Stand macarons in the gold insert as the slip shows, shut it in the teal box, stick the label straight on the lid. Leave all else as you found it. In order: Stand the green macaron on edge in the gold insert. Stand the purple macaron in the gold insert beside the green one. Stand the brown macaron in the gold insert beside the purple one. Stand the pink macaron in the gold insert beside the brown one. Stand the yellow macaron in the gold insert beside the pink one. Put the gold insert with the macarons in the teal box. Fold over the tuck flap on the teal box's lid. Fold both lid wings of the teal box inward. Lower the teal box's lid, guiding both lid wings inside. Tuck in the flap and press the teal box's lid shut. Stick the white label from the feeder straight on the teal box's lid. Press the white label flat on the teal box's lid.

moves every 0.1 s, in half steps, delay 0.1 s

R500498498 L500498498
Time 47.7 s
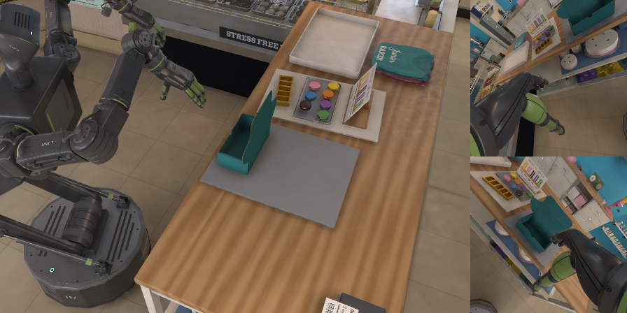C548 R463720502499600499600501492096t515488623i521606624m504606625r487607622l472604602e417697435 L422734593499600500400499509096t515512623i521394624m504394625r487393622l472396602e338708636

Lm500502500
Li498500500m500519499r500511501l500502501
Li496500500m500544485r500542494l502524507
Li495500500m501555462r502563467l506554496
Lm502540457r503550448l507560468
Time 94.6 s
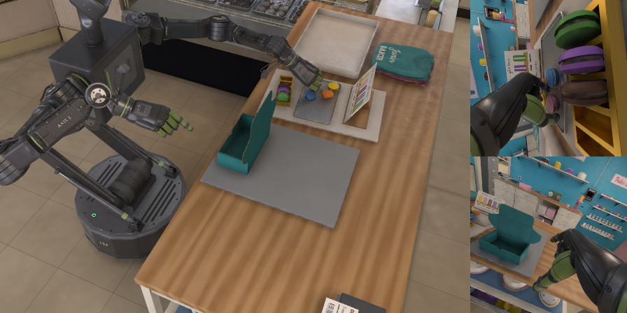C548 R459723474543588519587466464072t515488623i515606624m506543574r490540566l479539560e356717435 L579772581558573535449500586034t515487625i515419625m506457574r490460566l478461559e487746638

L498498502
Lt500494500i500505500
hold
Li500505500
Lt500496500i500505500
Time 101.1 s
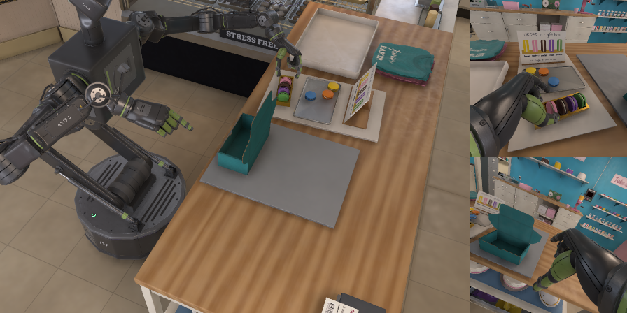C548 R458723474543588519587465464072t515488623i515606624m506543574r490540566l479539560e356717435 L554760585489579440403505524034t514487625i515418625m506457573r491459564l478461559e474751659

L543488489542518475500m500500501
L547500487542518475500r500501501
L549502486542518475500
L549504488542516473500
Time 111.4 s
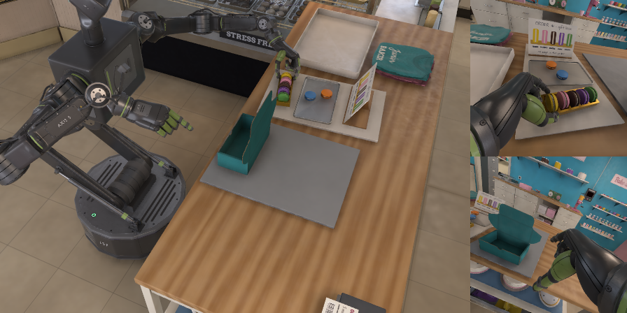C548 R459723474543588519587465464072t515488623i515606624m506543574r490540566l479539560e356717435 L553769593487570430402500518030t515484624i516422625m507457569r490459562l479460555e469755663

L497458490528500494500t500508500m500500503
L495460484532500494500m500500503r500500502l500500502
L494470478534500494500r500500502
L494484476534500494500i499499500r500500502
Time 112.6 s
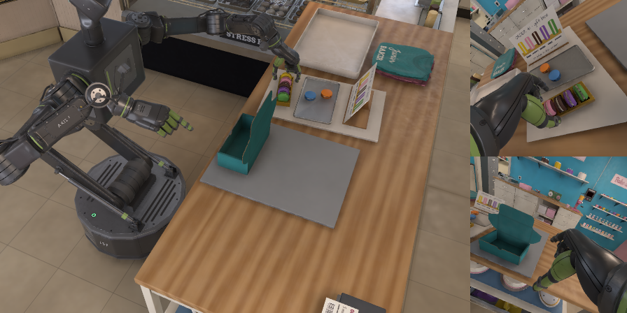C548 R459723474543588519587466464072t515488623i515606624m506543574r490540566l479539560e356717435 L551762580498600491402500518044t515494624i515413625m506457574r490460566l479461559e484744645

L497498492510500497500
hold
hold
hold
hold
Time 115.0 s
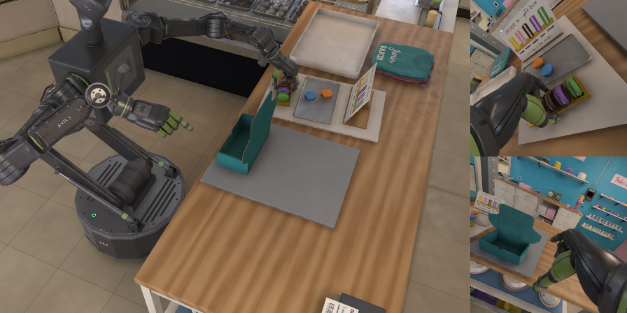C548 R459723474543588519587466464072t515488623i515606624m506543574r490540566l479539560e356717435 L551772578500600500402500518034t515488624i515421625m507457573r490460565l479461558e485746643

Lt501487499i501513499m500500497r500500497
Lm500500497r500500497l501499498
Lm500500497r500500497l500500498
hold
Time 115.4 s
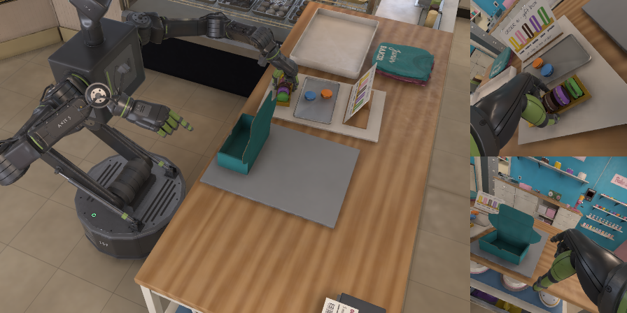C548 R459723474543588519587466464072t515488623i515606624m506543574r490540566l479539560e356717435 L551772578500600500402500518034t515488624i515422626m507457569r490460561l479460555e485746643

Li501512498m500500497r500500497l500500498
hold
Lm500500497r500499497l500499498
L500498502
Lm500499498l500499499
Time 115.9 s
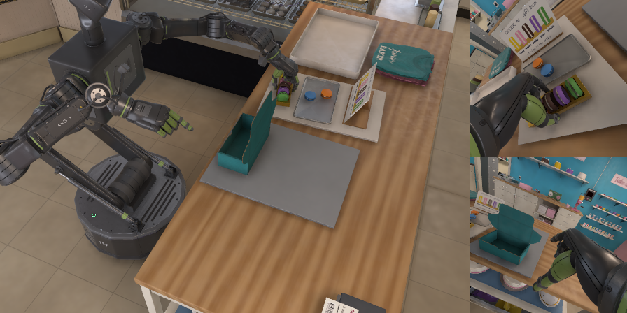C548 R459723474543588519587466464072t515488623i515606624m506543574r490540566l479539560e356717435 L551772578500600500402500518034t515488624i515422625m507457565r491460558l479460553e485746643

L498498502r499499499l500499499
hold
hold
R506502502502500500500t500505501i500495501 L490476501500502500500m500499499r500498499l500499499
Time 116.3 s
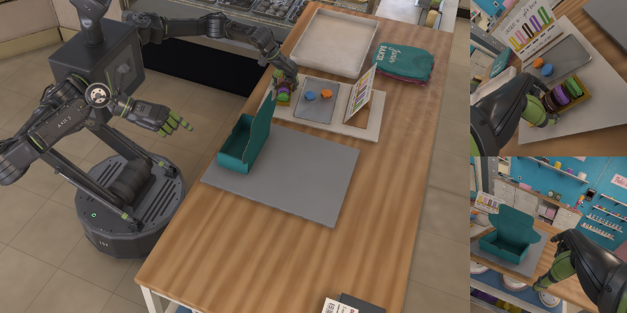C548 R459723474543588519587466464072t515488623i515606624m506543574r490540566l479539560e356717435 L551772578500600500402500518034t515488624i515422625m507456564r490458556l478459551e485746643

R514508499506500502500t500512501i500489501 L478448502500506500500
R522514498510498503500t500513501i500487501 L468422500500510500500
R526518498514498503500t500513500i500486500 L460410495500510500500
R532522498516498503500t500512500i500487500 L452412473500510500500
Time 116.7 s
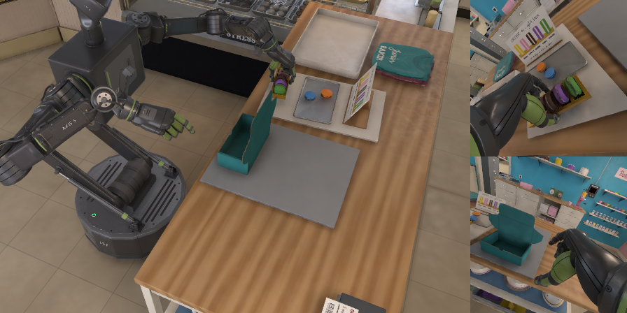C548 R462725474541588524588469463053t515500624i515593625m506543574r490540566l479539560e358717435 L546760578500600500403500523035t515488624i515422625m507455563r490457556l478458551e485743644

R536524497516498505500t500513500i500487500 L444428450500512500500
R538524497516498505500t500513500i500487500 L443458428500510500500
R538524497518498505500t500511500i500488500 L446480416500508500500e518486447
R540526497518500503500t500509500i500489500 L447492407500508502500
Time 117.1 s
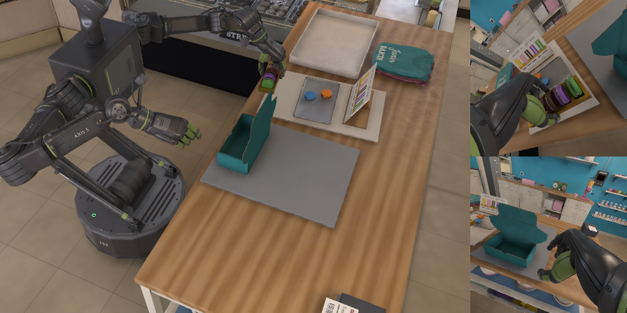C548 R469730474538586534589476461031t515514624i515578625m506543574r490540566l479539560e363717434 L536748569500600500404500529035t515488624i515422625m507455563r490457556l478458550e488738638

R538524497516500503500t500508500i500496500 L447494409500506500500
R536524497516498505500t500504500i500496500 L447498409500506500500
R536524499516498505500t500503500 L447496409500506500500
R538524499516498503500t500503499i500496499 L447494409500506500500
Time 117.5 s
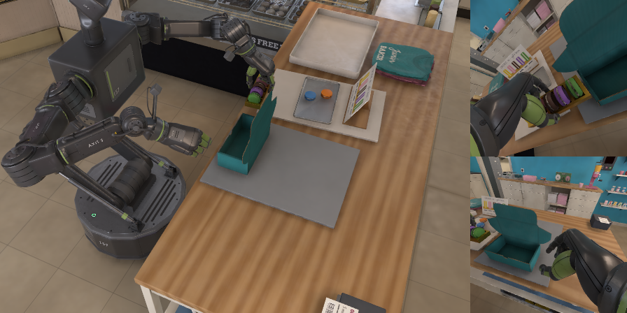C548 R479737473534581548590486459016t515524624i516568625m506543574r490540566l479539560e369717434 L524748546500600500406500535035t515488624i515422625m507455563r490457556l478458550e491736624

R538524499518498503500t501518495i502483495m500500498r500501498l500500498 L448496411500506500500
R536524499518500505500t500506499i500494499m500500499r500500499l500500499 L451498409498508500500e498484420
R536522499516500505500t501515496i501486496m500500498r500500498l501500498e530500502 L457500407498506500500
R530518500512498503500t499492503i498510503m500500501r500500501l501500501 L467504404
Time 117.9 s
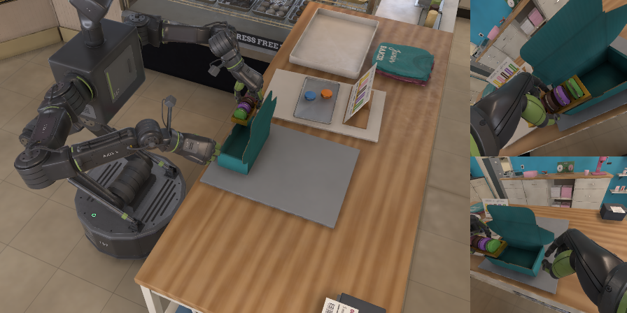C548 R487743473530575558591495459000t516535622i516557623m506543573r490540565l478539559e376718434 L513748526500600500408500539035t515488624i515422625m507455563r490457556l478458550e492734606

R526512500510498501500m500500502l500500501e516496501 L479506407498502500500e485476425
R516514501508500501500e516508501 L489514433e486480447
R510504503504500502500 L495504460
R504500504502500500500 L499500482
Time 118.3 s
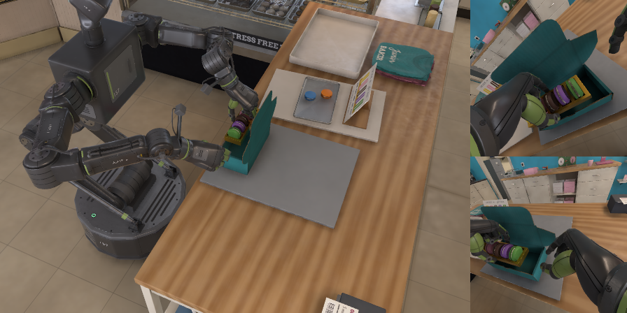C548 R492746473529571564591500460011t515528625i515566625m506543575r490540566l478539559e381718434 L509750508499600500409499540035t515488624i515422625m507455563r490457556l478458550e489729591

L500498494
R498498502500500500500
R498498502
L498498502
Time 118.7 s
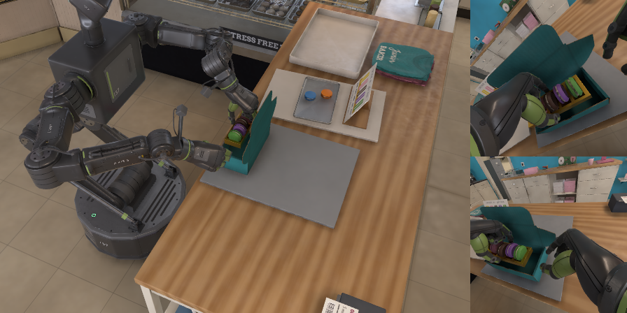C548 R493746473528571565592500460012t515528625i515566626m506543575r490540566l478539559e382719434 L509750506500600500409500540035t515488624i515422625m507455563r490457556l478458550e488729588

hold
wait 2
R498496504
R496494506
hold
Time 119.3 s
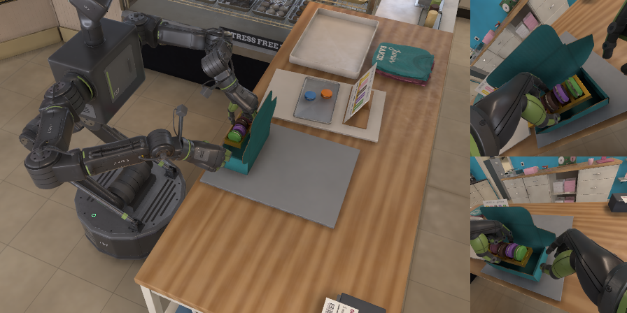C548 R493746473528571565592500460012t515528625i515566626m506543575r490540566l478539559e382719434 L509750506500600500409500541035t515488624i515422625m507455563r490457556l478458550e488729588

hold
hold
L504518498
L505538492
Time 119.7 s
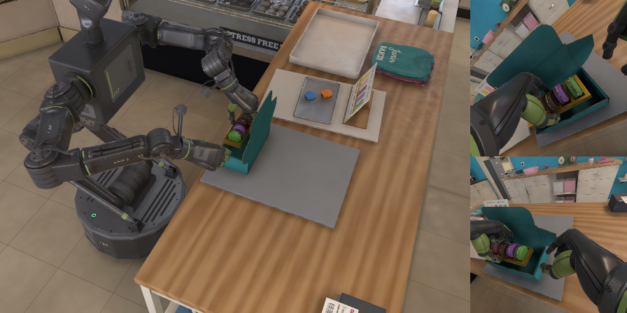C548 R492746474528571565592500460012t515528625i515566626m506543575r490540566l478539559e382719434 L509750506500600500409500541035t515488624i515422625m507455563r490457556l478458550e488729588

L505546492
L506542494
L504538498
L502534500t502487499
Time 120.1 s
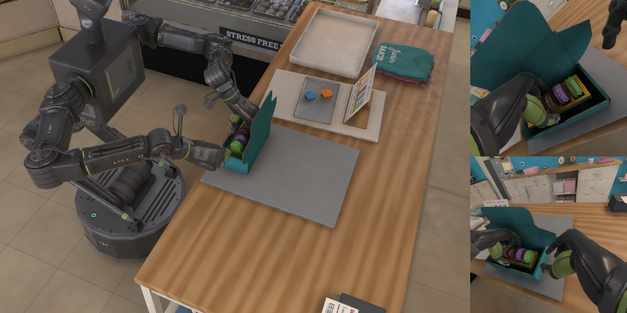C548 R492746474528571565592500460012t515528625i515566626m506543575r490540566l478539559e382719434 L511761504499600500409500541035t515488624i515422625m507455563r490457556l478458550e488735588

L502534500
L502532502
L500530502
L500526502t500490499i500509499
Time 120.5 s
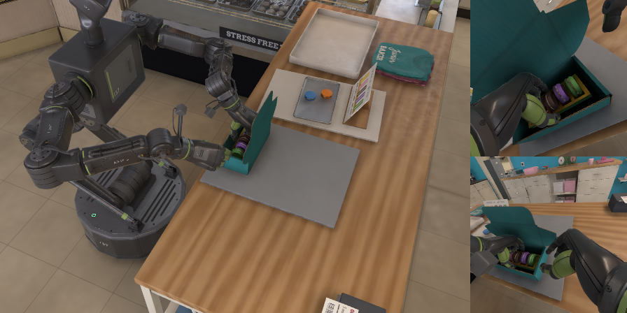C548 R492746474528571565592500460012t515528625i515566626m506543575r490540566l478539559e382719434 L511768503500600500409500540035t516488625i515422625m507455563r490457556l478458550e488739588

L500516502t500497500i500503500
Lt500501500i500499500
Lt500503500i501497500
Lt500503500
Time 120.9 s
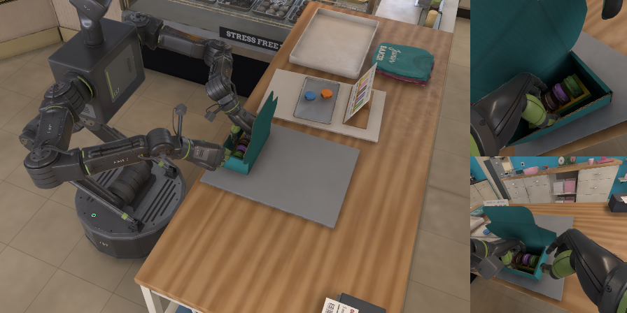C548 R492746474528571565592500460012t515528625i515566626m506543575r490540566l478539559e382719434 L512771503500600500409500541036t516489625i515421626m507455563r490457556l478458550e488741589

Li500498500
Lt500503500i500498500
hold
Lt500503500i500498500
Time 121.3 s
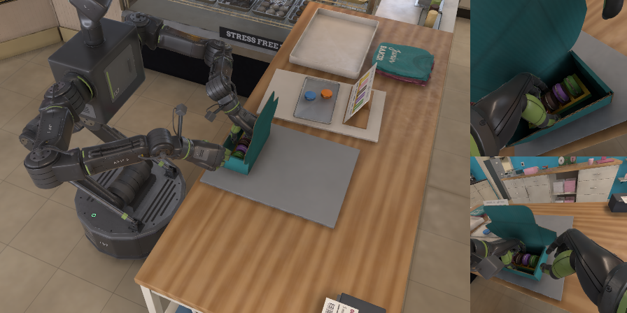C548 R492746474528571565592500460012t515528625i515566626m506543575r490540566l478539559e382719434 L512771503500600500409500540038t516490625i515419626m507455563r490457556l478458550e488741589

Li500498500
Lt500503500i500498500
Lt500504499
Li501498499
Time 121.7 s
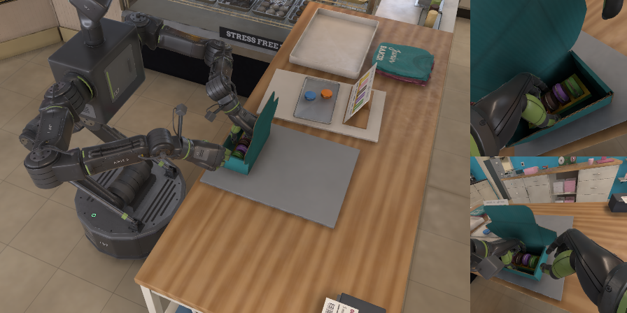C548 R492746474528571565592500460012t515528625i515566626m506543575r490540566l478539559e382719434 L512772503500600500409500540039t516491625i515419626m507455563r490457556l478458550e488741589

hold
Li500497500
L498484504
L496462504t499504500e502476494
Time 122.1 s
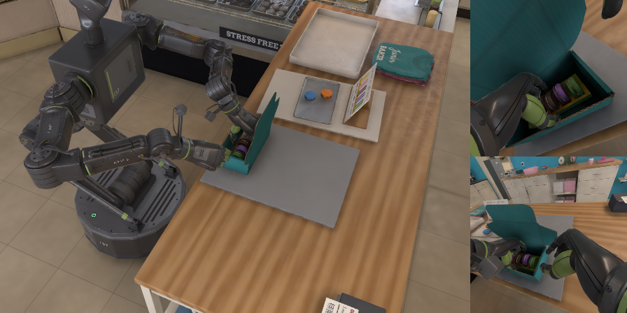C548 R492746474528571565592500460012t515528625i515566626m506543575r490540566l478539559e382719434 L512772503500600500409500540039t517491624i516419625m507455563r490457556l478458550e488741589

L494442504t499504500e502466494
L492434505498500498500t500504500i500497499e502466496
L488424507496500498500t500509500i500487499m500501505r500502504l500502503e502464498
L483410511492500497500t499503500i500494500m500501509r500503509l501503508e504458504
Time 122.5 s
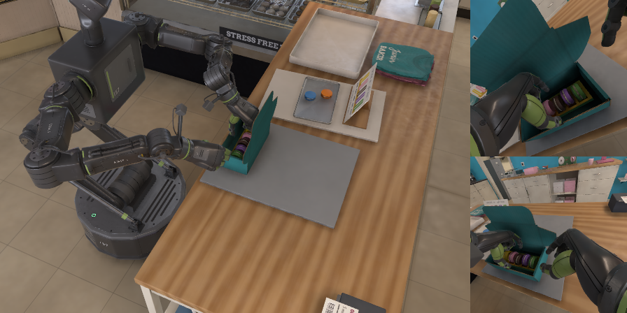C548 R492746474528571565592500460012t515528625i515566626m506543575r490540566l478539559e382718434 L511761504500600499409501540045t516495624i515416625m507455563r490457556l478458550e488736588

R501500508 L485396511490500497500t499487500i500514500m500501510r500502510l501503508
R503508514 L492392507490500497500t499487500i500514500
R508516522 L500392500490502495500t500488500i500512500e494442494
R510522525 L504392498488502495500t500490500i500512500e492428503
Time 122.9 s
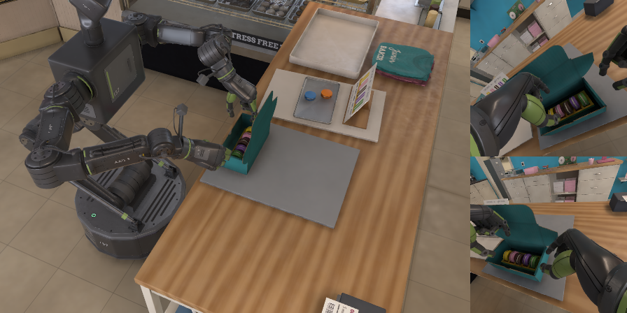C548 R493747475528571565592500460012t515528625i515566626m506543575r490540566l478539559e382719434 L508738505503600491409506540034t515488624i515422625m507456573r490459566l479461559e488726589

R510522527 L510398497488500495500t500491500i500511500m500500501e490434503
R508522528 L518404495488500495500t500491500i500505500e486442495
R508518524 L533434488490500497500t500501500i500502500e487466485
R505510516 L549470481t501497499i501507499m500500499r500500499l500499499e486484477
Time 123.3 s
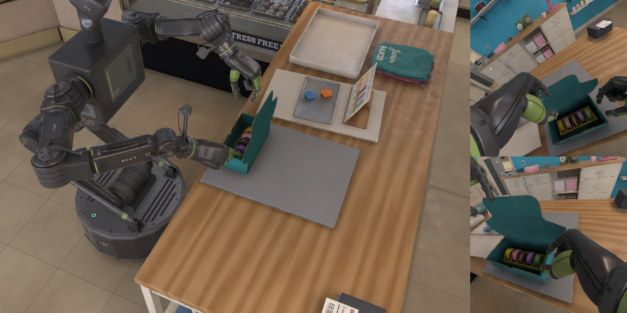C548 R495753481528571565592500460012t515528625i515566626m506543575r490540566l478539559e385719435 L512717503507598483409513540019t515477624i515432625m507456574r490459566l479461559e486712589

R503504510 L551496478t500496500i500502500m499500500r500501500l500500501
L541506483l500500501
L525502490t499496500
L512500497t500498499i500503499l501500500
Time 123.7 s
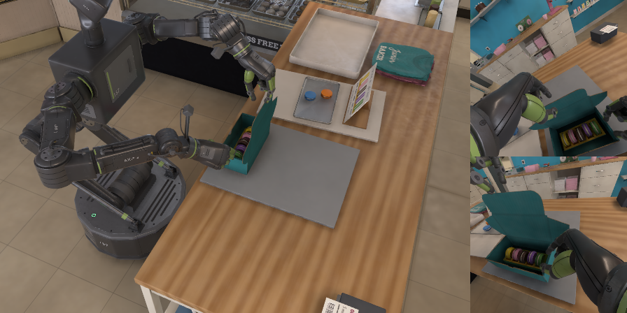C548 R496754482528571565592500460012t515528625i515566626m506543575r490540566l478539559e387719435 L522716498506598482409513540014t515474624i515434625m506456574r490460566l478461560e484709584

L504500502t500499500i499500500
L502500502500500500500
hold
Li500499500
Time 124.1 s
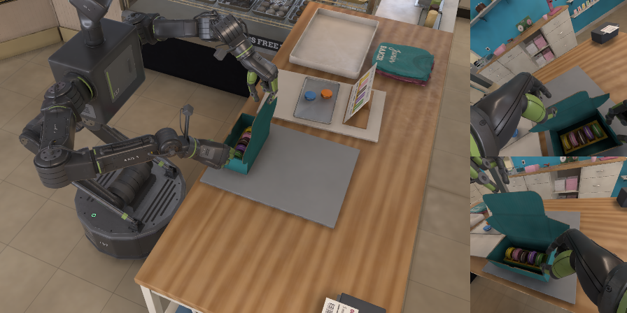C548 R496754482528571565592500460012t515528625i515566626m506543575r490540566l478539559e387719435 L523716498507598482409514540013t515473624i515434625m506456574r490460566l479461560e483709583

hold
hold
L498498504
L498498506
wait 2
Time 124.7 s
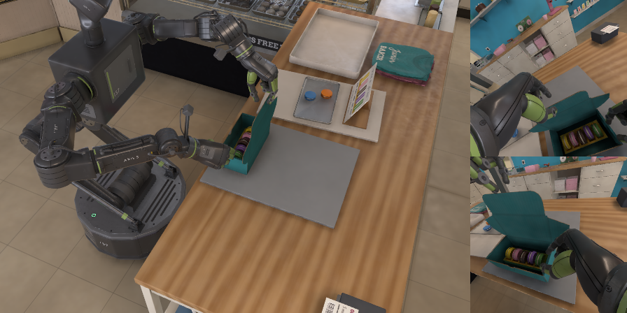C548 R496754482528571565592500460012t515528625i515566626m506543575r490540566l478539559e387719435 L523716498507598482409514540013t515473624i515434625m506456574r490460566l479461560e483709583

L498500504
R500508506 L498516504
R501520510 L498532504
R501524508 L498538504
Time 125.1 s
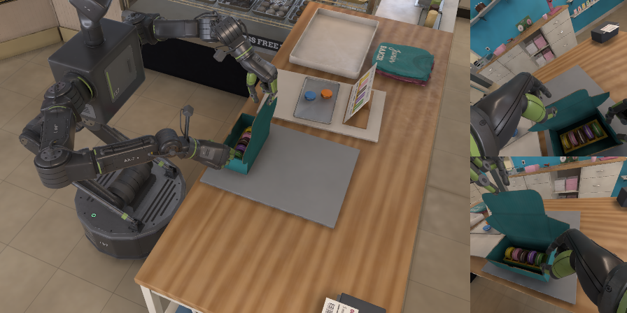C548 R496754482528571565592500460012t515528625i515566626m506543575r490540566l478539559e387719435 L523718498507598482409514540013t515473624i515434625m506456574r490460566l479461560e484711583

R500518504 L498532504
L498518504
R498500502 L498504504
R498500502
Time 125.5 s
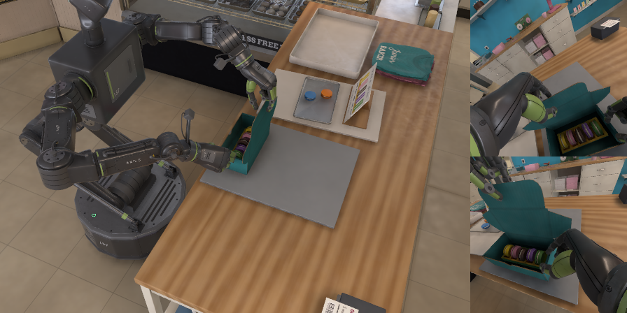C548 R496758483528571565592500460012t516528625i515566626m506543575r490540566l478539559e388721435 L523725498507598482409514540013t515473624i515434625m506456574r490460566l479461560e486715585

Rt499499499 Lt500495500i500504500
hold
Lt500495500i500504500
Lt500496500i500505500
Lt500496500
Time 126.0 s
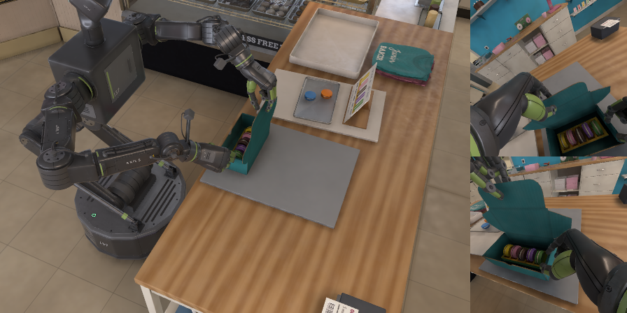C548 R496759483528571565592500460012t516527624i515566626m506543575r490540566l478539559e388721435 L523725498507598482409514540006t515468624i515438625m506456574r490460566l479461560e486715585

Rt498500500 Lt500496500i501505500
Lt500496500i501505500
Lt500496500i501505500
Rt498500501 Lt500496500i500505500
